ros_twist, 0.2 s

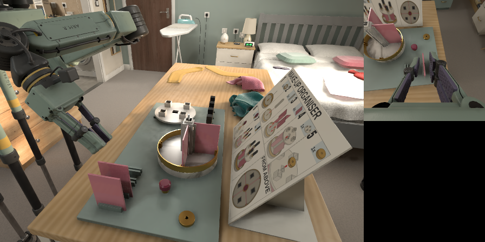R 614 -272 189, 68 -7 -73, -9 -100 0, 22. Base. Camera 860 -587 458, -17 84 -52, 98 21 1

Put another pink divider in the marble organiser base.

twist: {linear: {x: -0.005, y: 0.002, z: -0.102}, angular: {x: 0.03, y: 0.04, z: 0.35}}
gripper: {position: 0.022}
cmd_vel: {linear: {x: 0.000, y: 0.000}, angular: {z: 0.00}}
